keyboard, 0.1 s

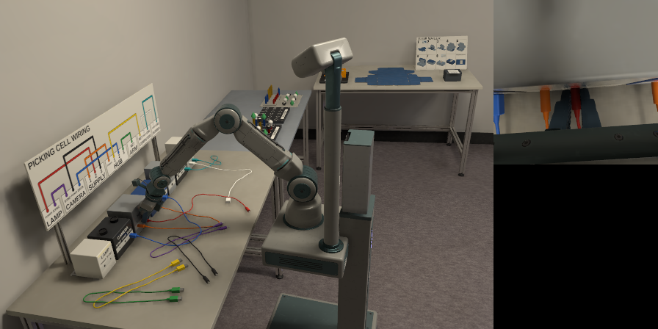R -489 932 1472, -44 89 12, 24 -1 97, 12. Base. Camera 980, -3 44 90, 100 8 0

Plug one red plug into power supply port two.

> z13
